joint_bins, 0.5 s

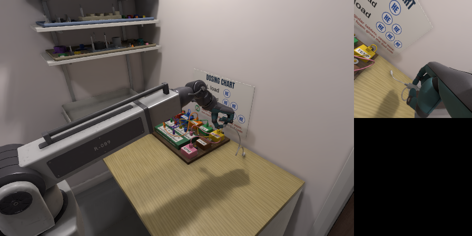R joints 6 97 108 -23 -59 15, 739 -135 231, 0 -25 -97, 94 -34 8, 0, tips 16 37 105, 19 57 102, 7 33 70, -8 29 64, -17 31 56. Torso joints 702. Base. Camera 99 -517 693, 60 63 -49, 72 -70 -3

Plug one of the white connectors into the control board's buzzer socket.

113 154 94 84 96 98 0 128 128 128 128 128 128 128 128 128 128 128 128 128 128 128 128 128 128 128
